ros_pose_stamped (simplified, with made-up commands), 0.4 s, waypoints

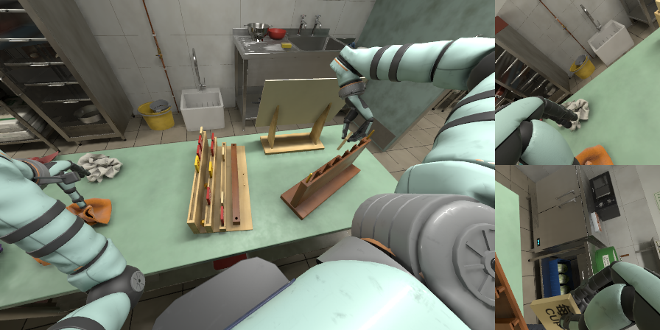R 294 -506 283, -18 37 -91, -96 -27 8, 3, tips 13 30 105, 21 45 106, 5 48 105. L 484 199 239, 0 0 -100, -100 0 0, 81, tips 13 10 103, 18 -89 104, 3 -90 105. Base. Head -29 46. Camera 108 -41 604, 55 -33 -77, -48 -88 4
right_pose: {position: {x: 0.2944, y: -0.5062, z: 0.2835}, orientation: {x: -0.775, y: 0.596, z: 0.186, w: 0.092}}
right_gripper: {position: 0.0034}
right_thumb: {thumb_x: 0.0128, thumb_y: 0.0304, thumb_z: 0.1047}
right_index: {index_x: 0.0206, index_y: 0.0452, index_z: 0.1062}
right_middle: {middle_x: 0.0054, middle_y: 0.0476, middle_z: 0.1050}
left_pose: {position: {x: 0.4836, y: 0.1987, z: 0.2386}, orientation: {x: 0.707, y: -0.707, z: -0.002, w: 0.000}}
left_gripper: {position: 0.0806}
left_thumb: {thumb_x: 0.0127, thumb_y: 0.0103, thumb_z: 0.1033}
left_index: {index_x: 0.0178, index_y: -0.0890, index_z: 0.1043}
left_middle: {middle_x: 0.0034, middle_y: -0.0895, middle_z: 0.1052}
base: {forward: 0.0000, left: 0.0000, turn_left: 0.000}
head: {pan: -0.499, tilt: 0.800}

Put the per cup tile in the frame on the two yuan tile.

right_pose: {position: {x: 0.2834, y: -0.5139, z: 0.2295}, orientation: {x: -0.741, y: 0.639, z: 0.177, w: 0.104}}
right_gripper: {position: 0.0000}
right_thumb: {thumb_x: 0.0144, thumb_y: 0.0432, thumb_z: 0.0999}
right_index: {index_x: 0.0184, index_y: 0.0374, index_z: 0.1033}
right_middle: {middle_x: 0.0050, middle_y: 0.0426, middle_z: 0.1026}
left_pose: {position: {x: 0.4840, y: 0.1996, z: 0.2383}, orientation: {x: 0.707, y: -0.707, z: -0.002, w: 0.000}}
base: {forward: 0.0003, left: 0.0004, turn_left: -0.001}
head: {pan: -0.491, tilt: 0.799}
